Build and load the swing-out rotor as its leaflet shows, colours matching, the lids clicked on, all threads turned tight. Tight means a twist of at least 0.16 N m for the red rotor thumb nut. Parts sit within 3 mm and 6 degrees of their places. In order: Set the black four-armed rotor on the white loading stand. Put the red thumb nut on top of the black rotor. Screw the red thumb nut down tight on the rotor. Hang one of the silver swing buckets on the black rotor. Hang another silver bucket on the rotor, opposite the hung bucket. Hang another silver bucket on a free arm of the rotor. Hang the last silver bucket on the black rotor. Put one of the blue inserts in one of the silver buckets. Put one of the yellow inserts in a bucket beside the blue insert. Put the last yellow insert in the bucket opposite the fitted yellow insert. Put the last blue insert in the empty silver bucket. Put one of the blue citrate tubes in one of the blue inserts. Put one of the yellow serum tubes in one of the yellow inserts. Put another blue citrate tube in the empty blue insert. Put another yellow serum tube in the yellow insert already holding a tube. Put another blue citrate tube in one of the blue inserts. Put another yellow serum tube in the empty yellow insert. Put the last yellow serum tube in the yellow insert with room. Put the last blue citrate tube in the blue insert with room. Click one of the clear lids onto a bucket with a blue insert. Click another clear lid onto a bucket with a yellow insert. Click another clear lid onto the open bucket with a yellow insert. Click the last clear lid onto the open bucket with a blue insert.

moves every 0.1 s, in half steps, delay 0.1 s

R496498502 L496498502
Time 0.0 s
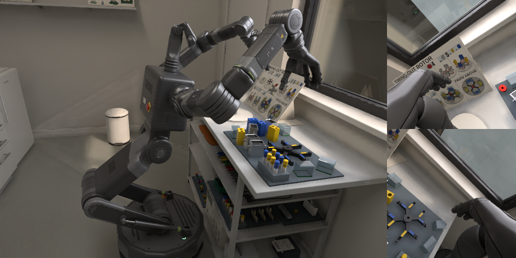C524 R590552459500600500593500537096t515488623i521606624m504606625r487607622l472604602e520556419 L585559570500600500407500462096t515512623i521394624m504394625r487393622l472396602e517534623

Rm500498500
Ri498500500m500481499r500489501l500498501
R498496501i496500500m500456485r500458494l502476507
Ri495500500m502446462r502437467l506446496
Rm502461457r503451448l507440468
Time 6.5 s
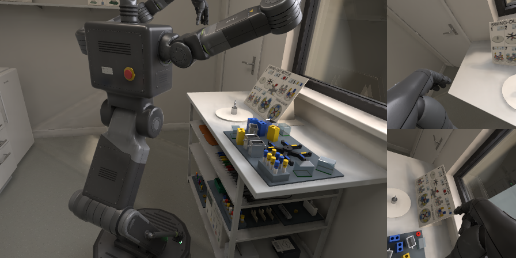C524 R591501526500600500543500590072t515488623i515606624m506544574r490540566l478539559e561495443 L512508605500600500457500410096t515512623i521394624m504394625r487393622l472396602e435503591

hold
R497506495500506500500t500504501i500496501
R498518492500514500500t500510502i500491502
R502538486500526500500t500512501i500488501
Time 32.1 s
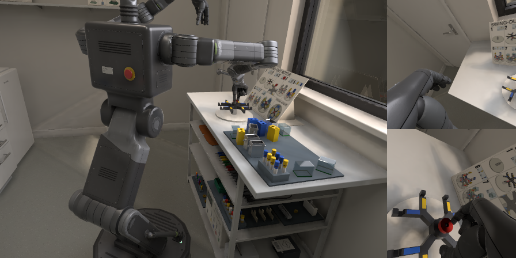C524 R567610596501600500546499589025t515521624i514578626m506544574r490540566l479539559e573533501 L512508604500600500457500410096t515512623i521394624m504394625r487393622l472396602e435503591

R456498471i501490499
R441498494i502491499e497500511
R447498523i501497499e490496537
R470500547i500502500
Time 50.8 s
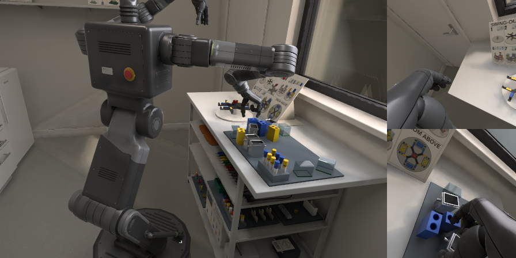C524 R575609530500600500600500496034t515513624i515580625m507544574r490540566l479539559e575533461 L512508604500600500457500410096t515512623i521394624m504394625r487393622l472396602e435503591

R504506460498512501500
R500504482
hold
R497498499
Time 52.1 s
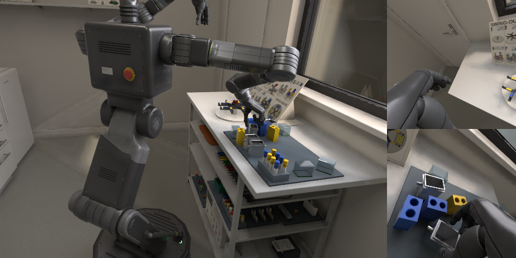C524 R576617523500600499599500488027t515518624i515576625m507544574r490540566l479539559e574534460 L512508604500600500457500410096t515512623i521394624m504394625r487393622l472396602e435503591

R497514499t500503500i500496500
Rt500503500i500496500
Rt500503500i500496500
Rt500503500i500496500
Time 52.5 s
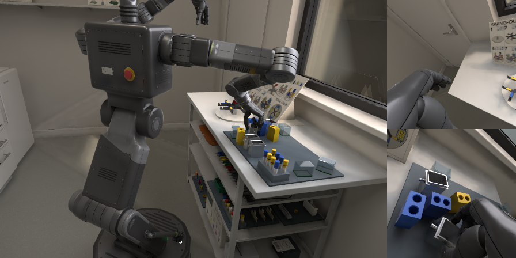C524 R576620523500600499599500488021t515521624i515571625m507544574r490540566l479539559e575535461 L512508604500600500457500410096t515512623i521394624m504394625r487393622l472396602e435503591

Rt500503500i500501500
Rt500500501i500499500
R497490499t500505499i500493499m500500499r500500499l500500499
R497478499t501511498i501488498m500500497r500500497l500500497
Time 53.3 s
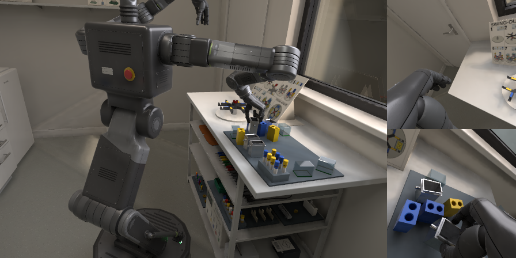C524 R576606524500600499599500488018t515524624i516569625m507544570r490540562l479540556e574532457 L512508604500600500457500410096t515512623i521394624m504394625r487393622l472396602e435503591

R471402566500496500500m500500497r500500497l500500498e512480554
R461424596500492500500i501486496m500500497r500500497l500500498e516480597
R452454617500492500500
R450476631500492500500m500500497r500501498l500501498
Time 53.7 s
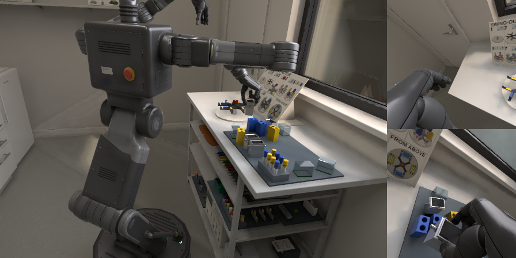C524 R569591541500600500600500493018t515524624i515569625m507544566r491540559l479540553e576529473 L512508604500600500457500410096t515512623i521394624m504394625r487393622l472396602e435503591

R446494636500492500500
R446504636500490500500
R443510635500490500500m500501498r499501499l500501499e465502639
R445518634500490500500
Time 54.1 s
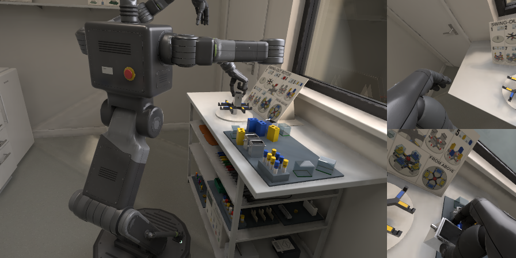C524 R559592569500600499600500499018t515524624i515569625m507544563r490541557l479541552e572529503 L512508604500600500457500410096t515512623i521394624m504394625r487393622l472396602e435503591

R447524628502490499500
R449532625502490499500r500502499
R455534606502492499500
R466532583
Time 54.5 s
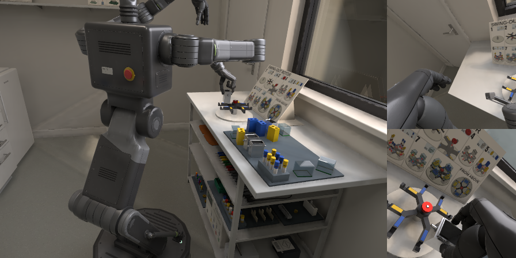C524 R548599596500600498600500505018t515524624i515569625m507545562r490543556l478542551e561533525 L512508605500600500457500410096t515512623i521394624m504394625r487393622l472396602e435503591

R478524554502496499500
R490514528
R496506509
hold
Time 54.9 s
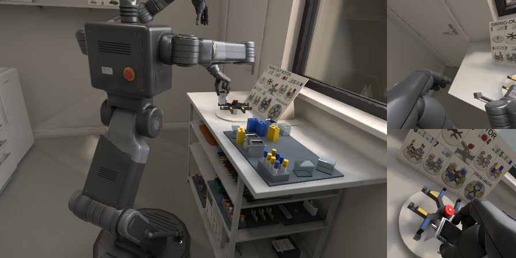C524 R546602601500600499600500507018t515524624i515569625m507545562r490543556l478542551e556536532 L512508604500600500457500410096t515512623i521394624m504394625r487393622l472396602e435503591

hold
hold
hold
R497502499501498497500
R497508499502498495500e496498505
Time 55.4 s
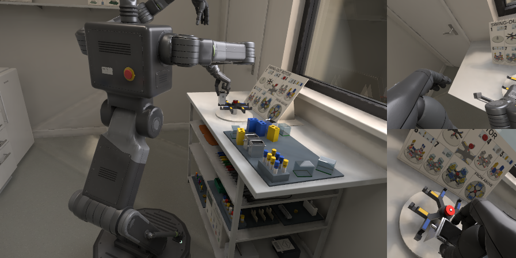C524 R546602601500600499600500507018t515524624i515569625m507545562r490543556l478542551e556536531 L512508604500600500457500410096t515512623i521394624m504394625r487393622l472396602e435503591

R497520499
R497528499
R497542499
R497548499
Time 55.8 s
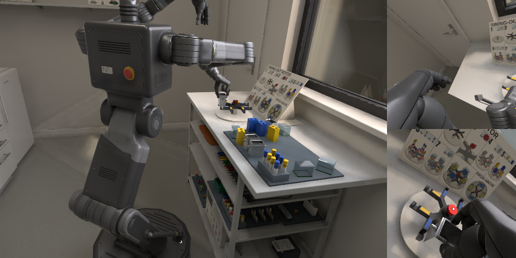C524 R546607601502600500600498508018t515524624i515569625m507545562r490543556l478542551e555538532 L512508604500600500457500410096t515512623i521394624m504394625r487393622l472396602e435503591

R497546499
R497538499
R497524499
R497514499
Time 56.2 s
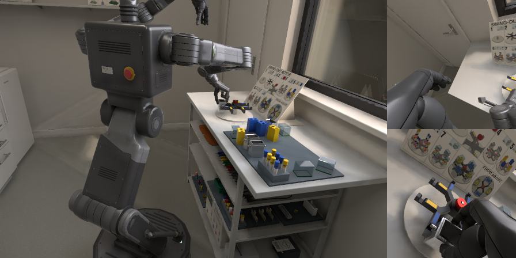C524 R546616602502600499600498508018t515524624i515569625m507545562r490543556l478542551e553543533 L512508604500600500457500410096t515512623i521394624m504394625r487393622l472396602e435503591

Rt500514497
R497500499
hold
hold
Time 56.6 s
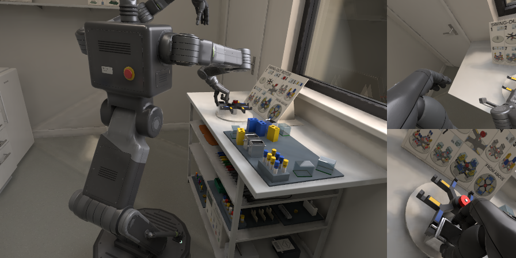C524 R546618602502600500600498508018t515524624i515569625m507545562r490543556l478542551e553544533 L512508604500600500457500410096t515512623i521394624m504394625r487393622l472396602e435503591

R497498499t500507499i501493499
R497500499t501500500i500499500
Rt500499500i500501500
R497500499t500499500i500501500
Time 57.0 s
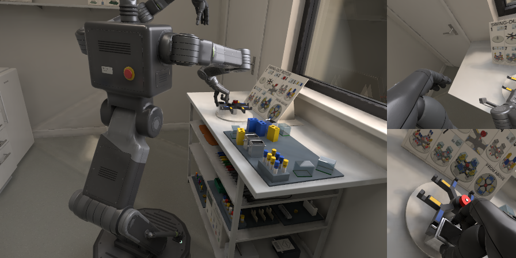C524 R546618602502600500600498507021t515522625i515570626m507545562r490543556l478542551e553544533 L512508604500600500457500410096t515512623i521394624m504394625r487393622l472396602e435503591

Rt500498500i500502500
Rt500498500i500502500
Rt500492500i500508500m500499504r500499504l500499503
R499496498i500508500m500498507
R499484498m500499508r500497504l501498506
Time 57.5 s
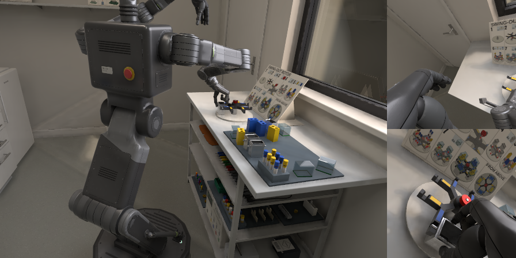C524 R546619602502600500600498508029t515517625i515576626m507544565r490542558l478541553e553544533 L512508604500600500457500410096t515512623i521394624m504394625r487393622l472396602e435503591

R497468499m499500506r500499505l500499503e504480500
R497450499m499500505r500499505l500500503e507466501
R498442496r500501503l500500502e510466497
R505452488500498500500r500500502
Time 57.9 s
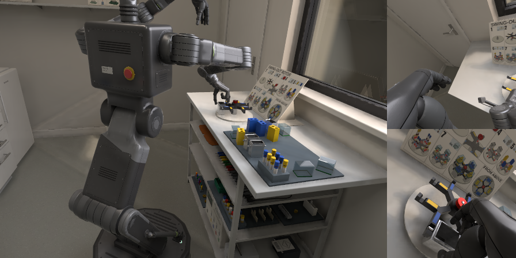C524 R547612602502600500600498507033t515513625i515580625m506543573r490540564l478540557e554539533 L512508604500600500457500410096t515512623i521394624m504394625r487393622l472396602e435503591

R514472479503496501500
R534490460504492500500l501500501
R549496441507490501500r500500501
R569498420510486502500
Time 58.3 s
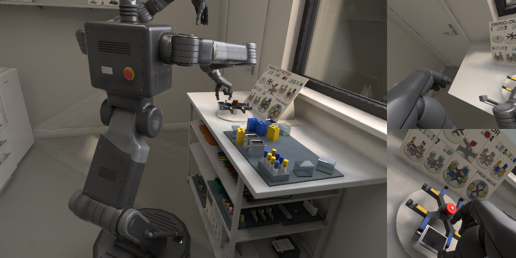C524 R551607596502600502599498511033t515513625i515580625m506543574r490540565l479540559e562537523 L512508604500600500457500410096t515512623i521394624m504394625r487393622l472396602e435503591

R581498407513484503500l500499501e570482370
R586498400513482504500
R585496398512482505500
R588498399512482505500
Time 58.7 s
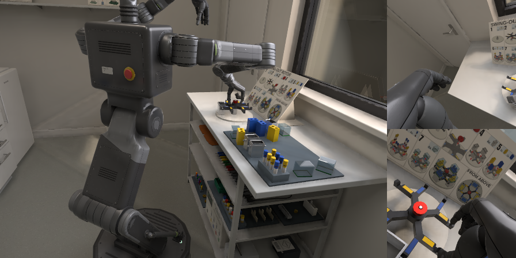C524 R567607579499599511597499522033t515513625i515580625m506543574r490540566l479539560e574534495 L512508604500600500457500410096t515512623i521394624m504394625r487393622l472396602e435503591

R588500399511484503500
R588504399512484505500
R586506400512482505500
R583506404512484505500
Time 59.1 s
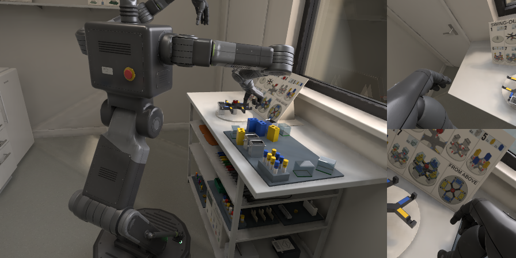C524 R585608559494598518594500534033t515513625i515580625m506543574r490540566l479539560e575533465 L512508604500600500457500410096t515512623i521394624m504394625r487393622l472396602e435503591

R578508411511484503500
R562508428509488504500
R545506448508492503500
R524502472505496502500
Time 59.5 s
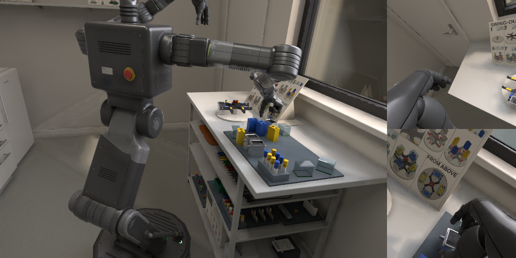C524 R600610542488596524590500543033t515513625i515580625m506543574r490540566l479539560e571531448 L512508604500600500457500410096t515512623i521394624m504394625r487393622l472396602e435503591

R512502487
R501500497500498500500
hold
hold
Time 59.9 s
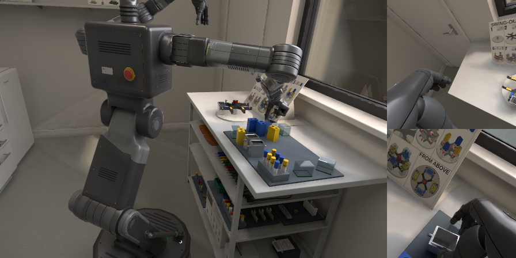C524 R602611540488596525589500545033t515513625i515580625m506543574r490540566l479539560e571531447 L512508604500600500457500410096t515512623i521394624m504394625r487393622l472396602e435503591

hold
R497502499
R497506499
R497516499
R497526499t500503500i500497500
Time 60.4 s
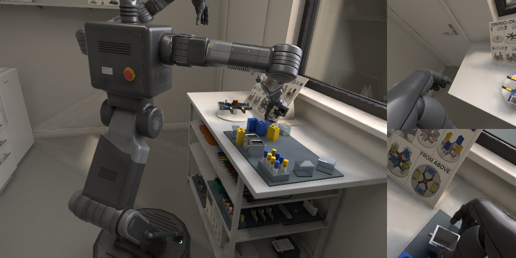C524 R602612540488596525589500545033t515513625i515580625m506543574r490540566l479539560e571531447 L512508604500600500457500410096t515512623i521394624m504394625r487393622l472396602e435503591

R497532499t500505500i500495500
R499528498t500505500i500495500
R497520499t500504500i500494500
R497512499t500504500i500494500
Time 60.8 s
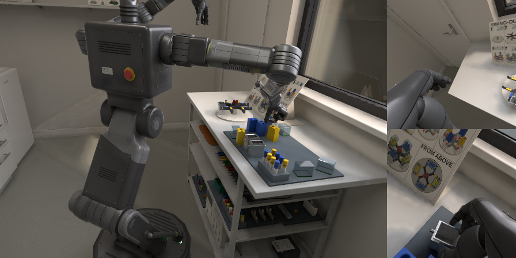C524 R602618540488596525589500545026t515518625i515575626m506543574r490540566l479539560e572533450 L512508604500600500457500410096t515512623i521394624m504394625r487393622l472396602e435503591

Rt500504500i500494500
Rt500504500i500494500
R497498499t500505500i500498500
Rt500501499i500497499
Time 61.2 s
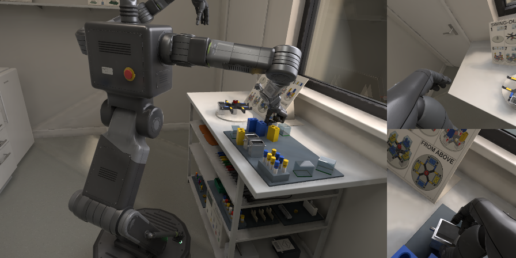C524 R602620540488596525589500545020t515522625i515570626m506543574r490540566l479539560e572533450 L512508604500600500457500410096t515512623i521394624m504394625r487393622l472396602e435503591

Rt501507498i501492498m500500499r500500499l500500499
R498492501t501512498i502487497m500500497r500500497l501500497
R496482505t501515497i502485496
R493460517500504500500m500500497r500500497l501501497
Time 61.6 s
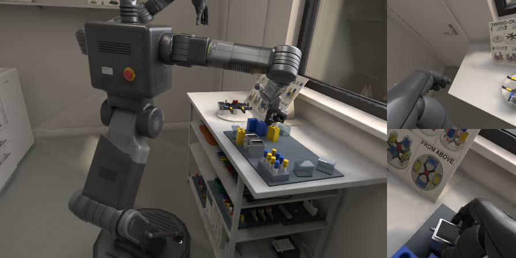C524 R602619540488596525589500545018t515523624i516568625m506543571r490540564l479539557e572533450 L512508604500600500457500410096t515512623i521394624m504394625r487393622l472396602e435503591

R488438538500508500500m500500497r500500497l501500497
R480422566500512500500m500500497r500500497l500500498e513492534
R472418595500516500500m500500497r500500497l500500498e520492566
R467430616500520500500e523492598
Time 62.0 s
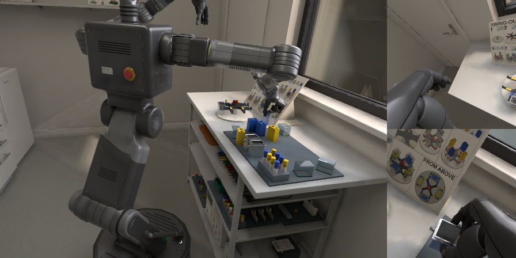C524 R599605552489596526593500538017t515524624i515568625m506543568r490540560l479539554e574531457 L512508604500600500457500410096t515512623i521394624m504394625r487393622l472396602e435503591

R464450628500522500500m500500497r500501497l500501498e521494624
R463470634499524498500
R464486635499524498500
R463494629500522500500m500501498r499501498l500501499
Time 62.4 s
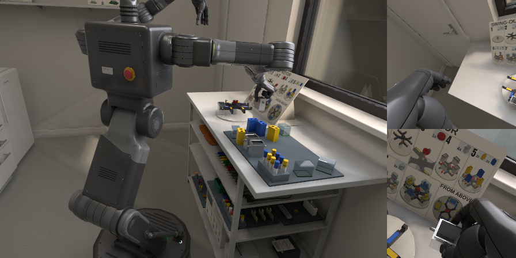C524 R593599579494596526597500522017t515524624i515568625m506543565r491541558l479540552e576531484 L512508605500600500457500410096t515512623i521394624m504394625r487393622l472396602e435503591

R464496624500522500500
R469498606502520499500
R475500583502516499500t502514497m500501499r500502499l500501499e467506593
R483508551502510499500
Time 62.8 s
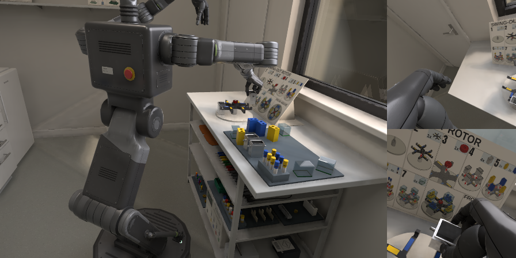C524 R587599601497596527600501509018t515524624i515568625m506544563r490542556l478541551e570533508 L512508605500600500457500410096t515512623i521394624m504394625r487393622l472396602e435503591

R490514525
R495516507
R498506501
hold
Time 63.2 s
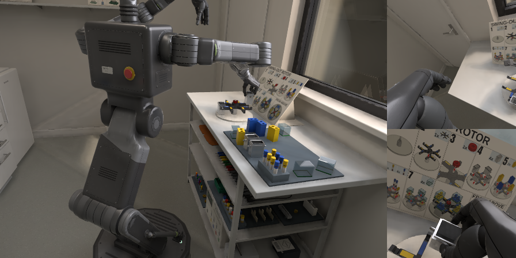C524 R586602604498596528600500507018t515523624i515568625m506545562r490543556l478542551e568535513 L512508604500600500457500410096t515512623i521394624m504394625r487393622l472396602e435503591

R497496499
hold
hold
R499500498499500498500
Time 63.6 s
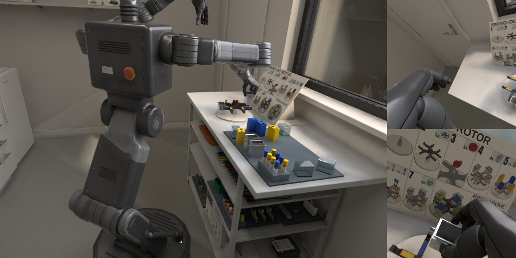C524 R586602605498596528600500507018t515523624i515568625m506545562r490543556l478542551e568535513 L512508604500600500457500410096t515512623i521394624m504394625r487393622l472396602e435503591

R499508498500500496500
R498520496
R496530497
R497540499
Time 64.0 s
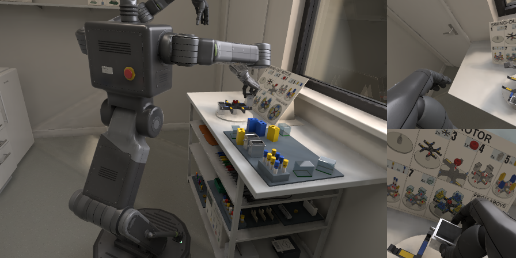C524 R586607604500596528600498507018t515523624i515568625m506545562r490543556l478542551e568537513 L512508604500600500457500410096t515512623i521394624m504394625r487393622l472396602e435503591

R497546499
R496544500
R497536499e492516511
R497524499e494508510
